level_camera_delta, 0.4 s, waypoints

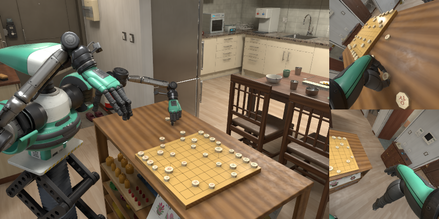R -164 323 740, 0 100 0, 93 0 -37, 96, tips 15 -12 123, 21 106 124, 4 106 125, -13 107 122, -28 104 102. L 34 733 1488, 0 100 -1, -11 1 99, 11, tips 15 -27 125, 16 -63 126, 6 -43 74, -10 -41 66, -22 -40 59. Base. Camera 751, -1 40 92, 100 2 0

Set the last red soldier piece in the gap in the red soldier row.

R500500500 L504471472500487500489t502487496i502512495m500500496r500500496l501500497 B500500500
